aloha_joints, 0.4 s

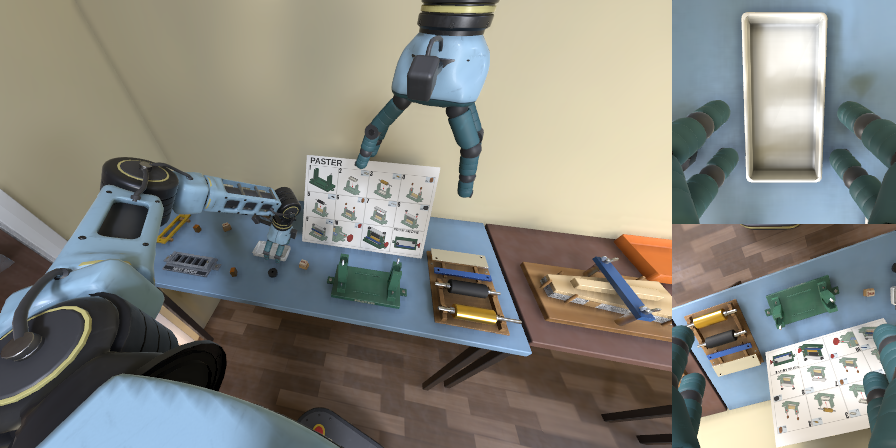R joints 139 -6 -105 58 141 -101 -27, 405 77 480, 0 0 -100, 0 100 0, 112, tips 19 -66 131, 19 66 131, -19 66 131, -19 -66 131. L joints 91 59 -125 84 -100 67 46, 459 446 28, -8 28 -96, 96 27 0, 69, tips 19 42 131, 19 -43 131, -19 -41 131, -19 41 131. Torso joints 715. Base. Camera 125 41 637, 62 33 -71, 48 -88 0
[1.591, 1.030, -2.188, 1.473, -1.742, 1.175, 0.809, 0.61, 0.019, 0.042, 0.131, 0.019, -0.043, 0.131, -0.019, -0.041, 0.131, -0.019, 0.041, 0.131, 2.430, -0.110, -1.827, 1.009, 2.469, -1.764, -0.475, 1.00, 0.019, -0.066, 0.131, 0.019, 0.066, 0.131, -0.019, 0.066, 0.131, -0.019, -0.066, 0.131, 0.715, 0.000, 0.000, 0.000]

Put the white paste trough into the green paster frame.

[1.580, 1.067, -2.166, 1.461, -1.691, 1.130, 0.740, 0.62, 0.019, 0.042, 0.131, 0.019, -0.043, 0.131, -0.019, -0.042, 0.131, -0.019, 0.043, 0.131, 2.430, -0.111, -1.826, 1.009, 2.469, -1.764, -0.474, 1.00, 0.019, -0.066, 0.131, 0.019, 0.066, 0.131, -0.019, 0.066, 0.131, -0.019, -0.066, 0.131, 0.715, 0.000, 0.000, 0.000]
